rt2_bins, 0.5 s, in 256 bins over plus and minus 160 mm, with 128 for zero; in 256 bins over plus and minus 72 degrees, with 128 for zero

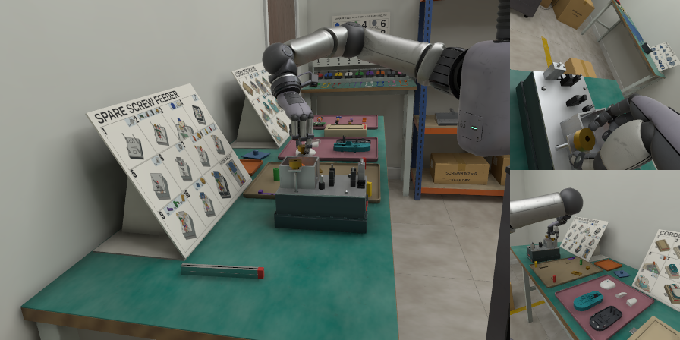R 459 -48 144, -1 1 -100, -20 98 1, 19, tips 12 18 104, 13 61 105, 5 36 62, -9 34 55. Base. Camera 614 802 369, -6 -95 -30, -99 8 -6

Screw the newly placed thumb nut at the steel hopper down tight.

0 128 128 128 128 128 129 212 127 131 128 128 125 128 128 128 128 128 128 128 128 128 128
